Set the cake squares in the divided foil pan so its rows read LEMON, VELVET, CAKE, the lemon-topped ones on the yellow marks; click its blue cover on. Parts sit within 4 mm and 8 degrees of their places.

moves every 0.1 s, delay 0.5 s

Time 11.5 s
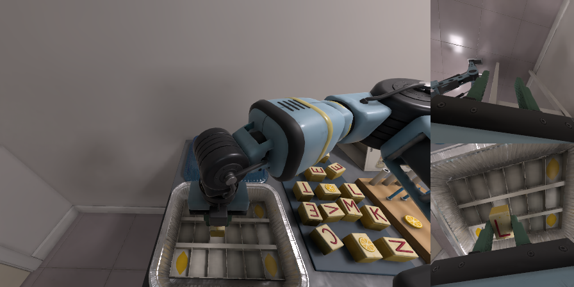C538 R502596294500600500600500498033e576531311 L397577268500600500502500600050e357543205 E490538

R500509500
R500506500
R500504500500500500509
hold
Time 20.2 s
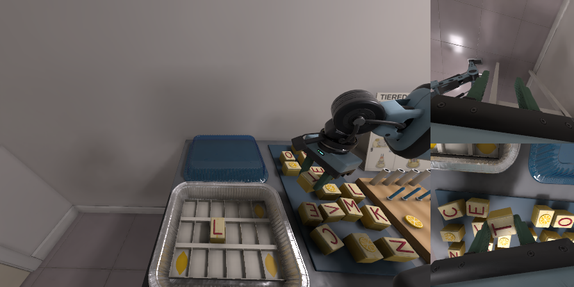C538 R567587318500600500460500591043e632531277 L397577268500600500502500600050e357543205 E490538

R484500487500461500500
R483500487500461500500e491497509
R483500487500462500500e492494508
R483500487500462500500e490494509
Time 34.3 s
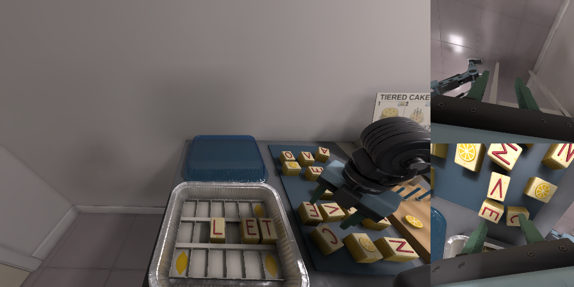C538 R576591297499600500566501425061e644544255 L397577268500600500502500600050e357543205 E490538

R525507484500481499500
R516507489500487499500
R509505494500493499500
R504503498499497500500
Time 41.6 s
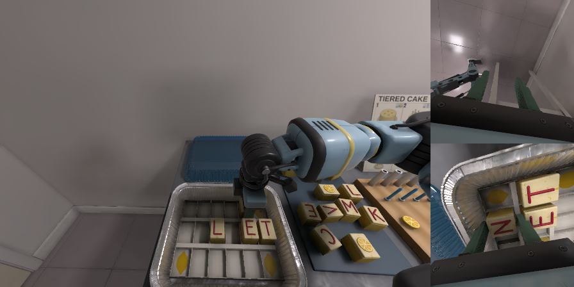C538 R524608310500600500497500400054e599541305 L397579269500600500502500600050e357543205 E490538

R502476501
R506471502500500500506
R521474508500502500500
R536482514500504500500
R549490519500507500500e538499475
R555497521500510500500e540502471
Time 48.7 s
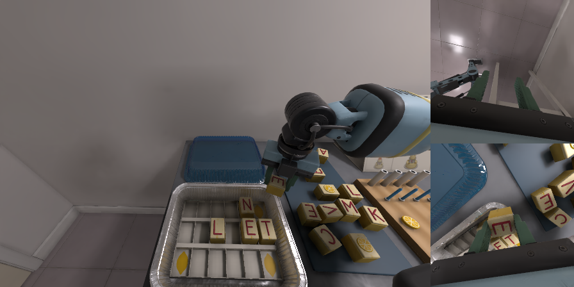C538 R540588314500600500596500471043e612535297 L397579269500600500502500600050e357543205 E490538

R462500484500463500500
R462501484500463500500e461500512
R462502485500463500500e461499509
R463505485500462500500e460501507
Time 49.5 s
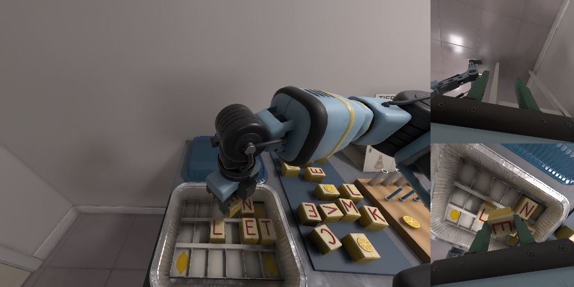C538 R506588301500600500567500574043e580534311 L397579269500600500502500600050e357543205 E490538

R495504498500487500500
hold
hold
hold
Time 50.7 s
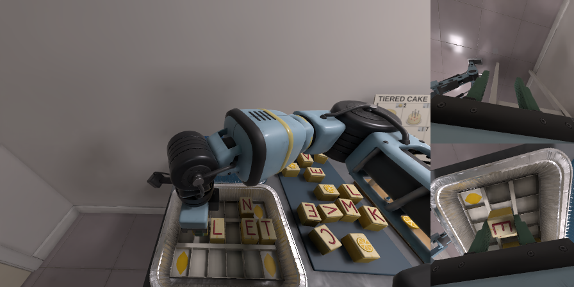C538 R491598294500600500502500600043e566541313 L397579269500600500502500600050e357543205 E490538

R500507500 L500500500
R500504500500500500512
hold
hold
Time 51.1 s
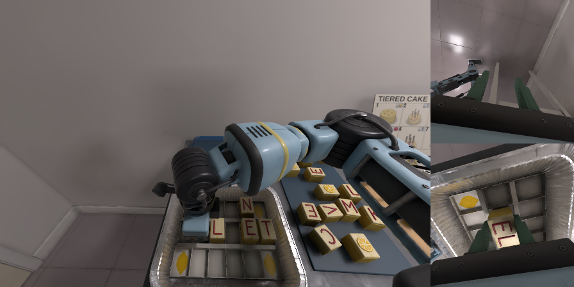C538 R491605294499600500503500600043e566544313 L397579269500600500502500600050e357543205 E490538

hold
hold
hold
R500493500
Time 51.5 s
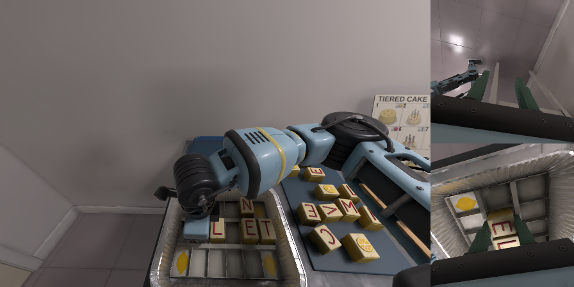C538 R491608294500600501503499600054e566546313 L397579269500600500502500600050e357543205 E490538

R500484500
R502475502
R508471505500502500506
R521475513500512500500
R534484522500523500500
R541492527499531500500e546495493
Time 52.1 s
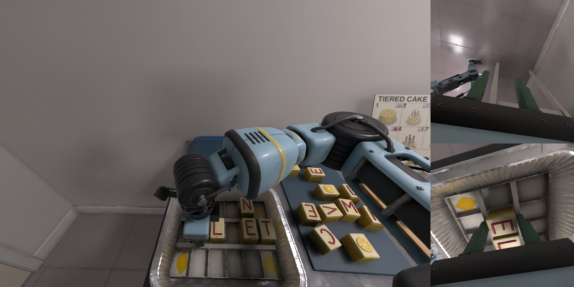C538 R491605294499600500503500600055e566544313 L397579269500600500502500600050e357543205 E490538

R543497528499536500500e546496490
R543500528500538500500e543499488
R543500528500538499500e542499486
R544500528500537499500
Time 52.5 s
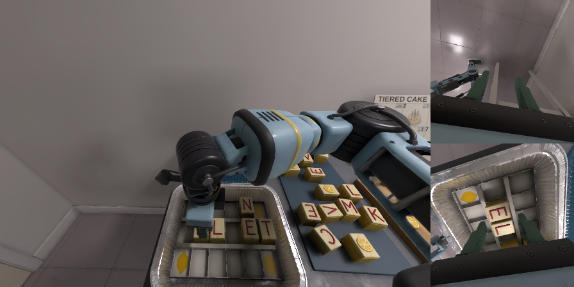C538 R498595299499600501515499599061e576539312 L397579269500600500502500600050e358543205 E490538

R544499528500537500500
R544501528500538500500
R543500528500538500500
R543500528500537500500
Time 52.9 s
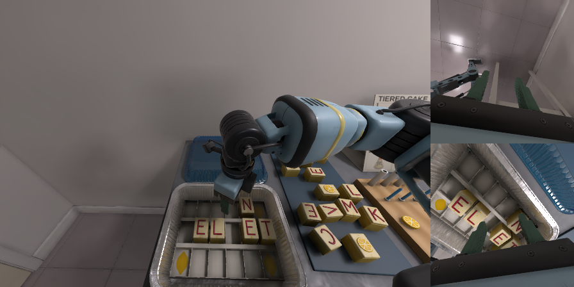C538 R516593310499600500564500577061e595537307 L397578268500600500502500600050e357543205 E490538

R543500528500537500500e522499484
R543500528500537500500
R543500528500537500500
R543500528500537500500
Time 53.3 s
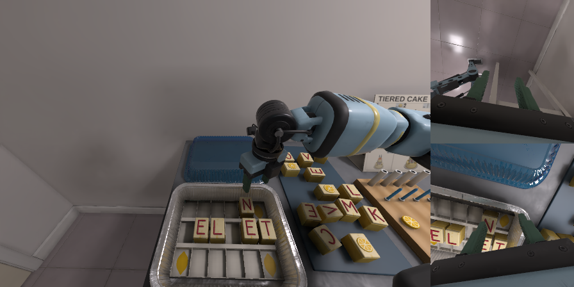C538 R535593323500600500595500530061e610539299 L397579269500600500502500600050e357543205 E490538

R543500528501537500500
R543500528501537499500
R543500528500538499500e506498494
R541501527500538500500
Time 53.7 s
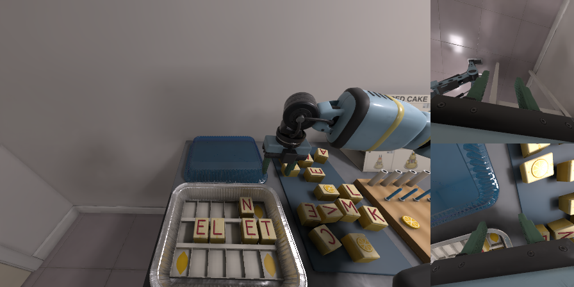C538 R554593335499600500597500474061e620540292 L397579269500600500502500600050e357543205 E490538

R539502526500537500500
R533505521500537500500
R526506517501536500500
R518506512501531500500
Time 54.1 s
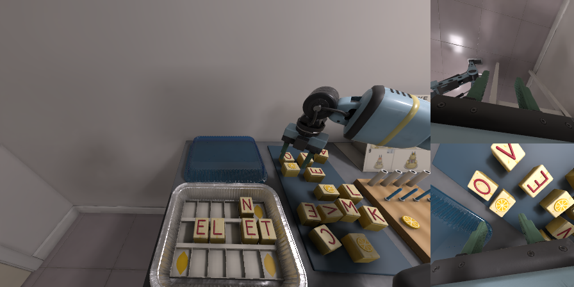C538 R573593347500600500568500426061e623540289 L397579269500600500502500600050e357543205 E490538

R511505508500524500500
R505503504500514500500
hold
hold
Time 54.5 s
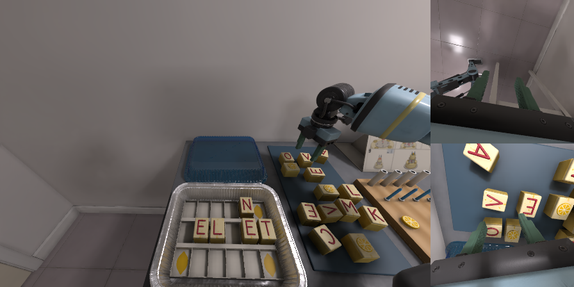C538 R589595357500600500517500401061e624542289 L397579269500600500502500600050e357543205 E490538

R500507500
R501515500
R501518499500500499500
R500517499e501502499
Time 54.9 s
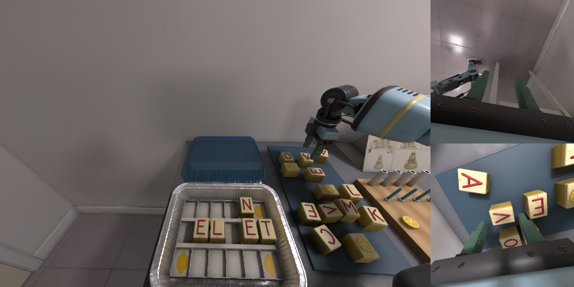C538 R593597360499600500487500401061e623542289 L397579269500600500502500600050e357543205 E490538

R500514500
R500511500500499500497
R500508500500499500496
R500506500
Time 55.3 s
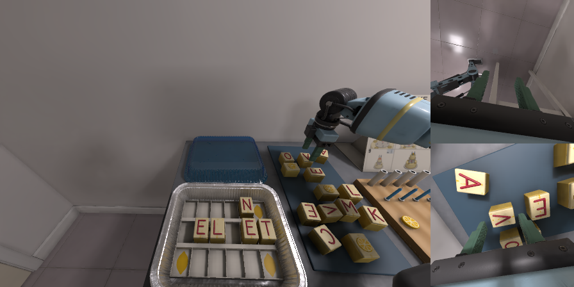C538 R594601360500600500487500401061e623544289 L397579269500600500502500600050e357543205 E490538

R500502501500501500497
hold
R500500500500500500500
R500500499500499500497
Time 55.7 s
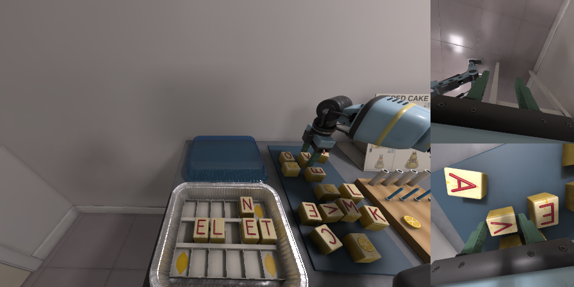C538 R594606359500600500488500401057e623544289 L397578268500600500502500600050e357543205 E490538

hold
R500500500500500500497
hold
hold
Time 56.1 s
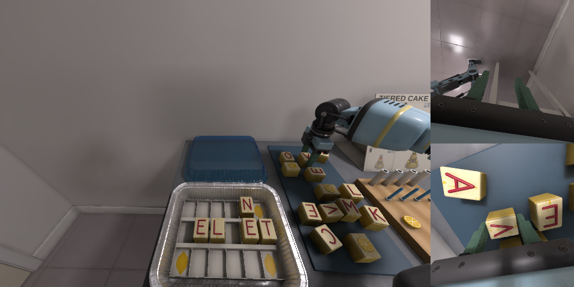C538 R594607360500600500487500401054e623544289 L397578268500600500502500600050e357543205 E490538

hold
R500500500500501500497
R499500500500501501496
hold
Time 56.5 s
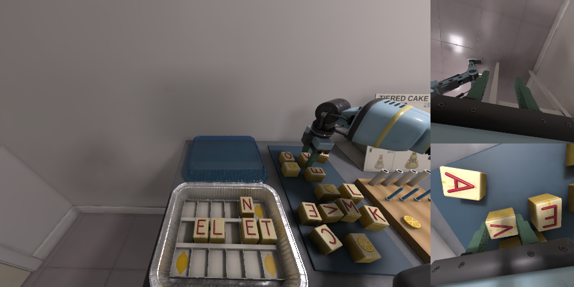C538 R594607359500600500488500401048e623544289 L397578268500600500502500600050e357543205 E490538

R500499500
R501493500
R501485500
R500476500
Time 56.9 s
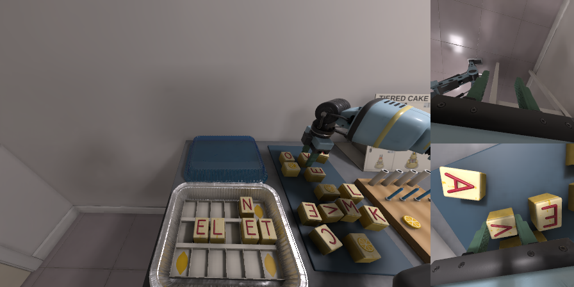C538 R594607360500600500487500401045e623545289 L397578268500600500502500600050e357543205 E490538

R498469499
R490466492
R479467483
R466478472
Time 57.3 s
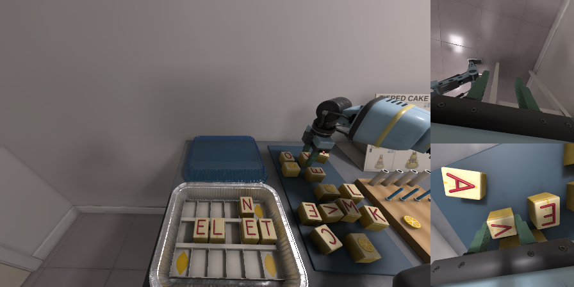C538 R594604360500600500487500401044e623544289 L397578268500600500502500600050e357543205 E490538

R457490465500499499500e503493495
R453498462e501494498
R452500461500499500500
R452501460499498501500
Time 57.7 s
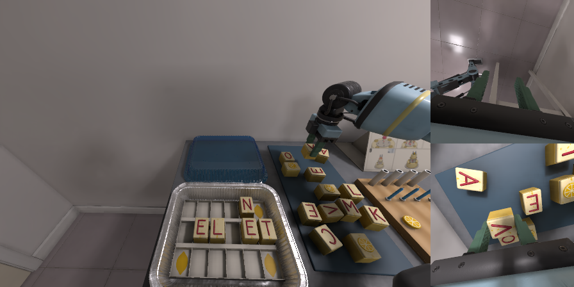C538 R589590356499600500487500401044e624539288 L397578268500600500502500600050e357543205 E490538

R451501460499498501500
R451501461500498500500
R451501461500497500500e481493516
R451501461499497501500e477490518
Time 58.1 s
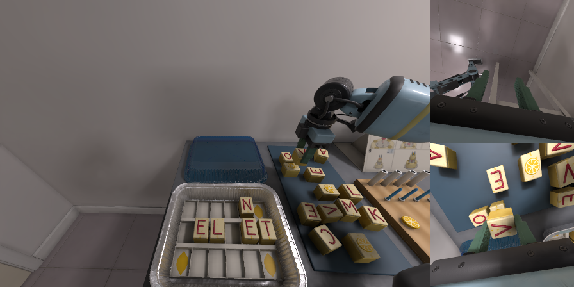C538 R570588340501600501488501401044e625538287 L397579269500600500502500600050e357543205 E490538

R452500461499498501500
R452500461499498500500
R454501462499498500500
R458503466500498500500
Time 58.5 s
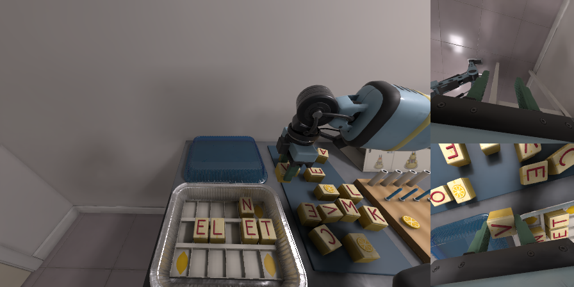C538 R548588323501600501492501400044e619536292 L397579269500600500502500600050e357543205 E490538

R464506471500498501500
R472509477e471499512
R479511482e476499509 Le500501500
R486511488500499500500
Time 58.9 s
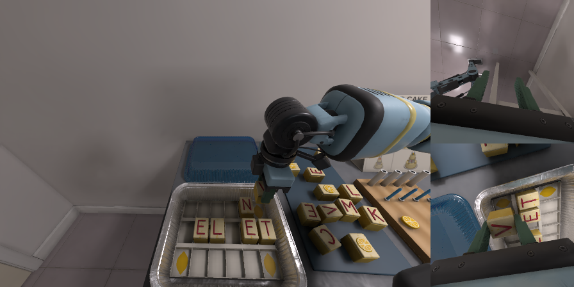C538 R528588307500600500495500400044e604533302 L397579269500600500502500600050e357543205 E490538

R491508493
R496503497
hold
R500500500
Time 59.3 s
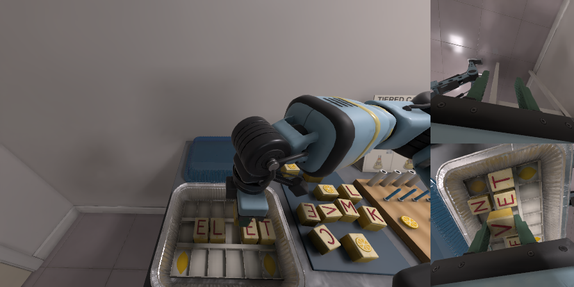C538 R515592296500600501497500400044e591533308 L397579269500600500502500600050e357543205 E490538

hold
R500501500
R501507500
R501514501
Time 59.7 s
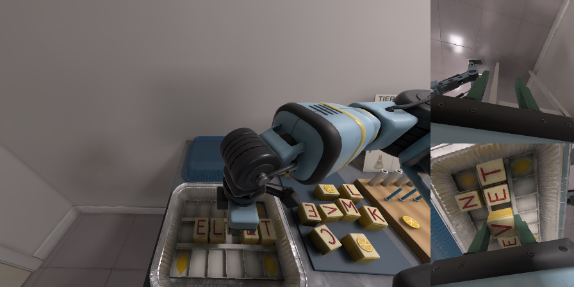C538 R512594294500600500497500400044e587534309 L397579269500600500502500600050e357543205 E490538

R500518501
R500519500499500500500
R500518500
R500515501
R500512500
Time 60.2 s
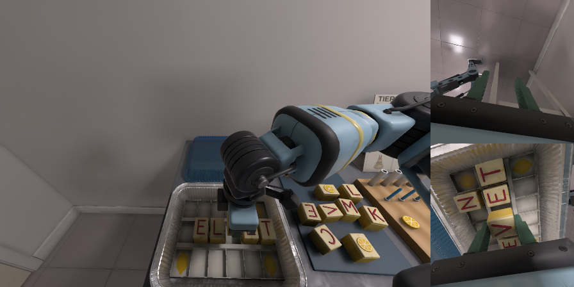C538 R513597294500600500498500400044e588536309 L397579269500600500502500600050e357543205 E490538

R500510500
R500507499
R500504500500500500510
R500502500
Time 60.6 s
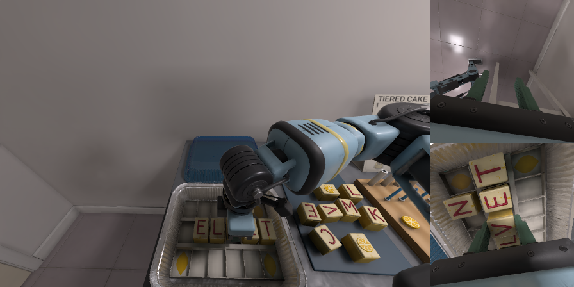C538 R513605294500600499497499400044e587540310 L397579269500600500502500600050e357543205 E490538

hold
hold
hold
hold
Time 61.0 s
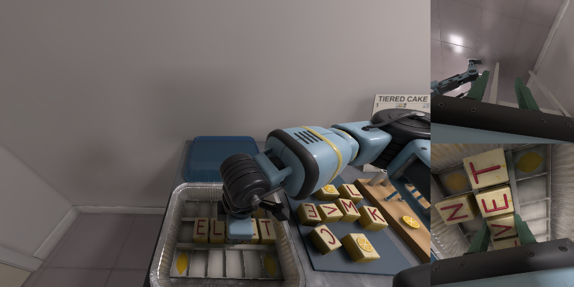C538 R513608294500600499498499400048e587542310 L397579269500600500502500600050e357543205 E490538

R500492500
R500484500
R502476501e505483498
R507471502500499500506e510480495 Le500500501
R522473507500496500500
R537479514500493500500
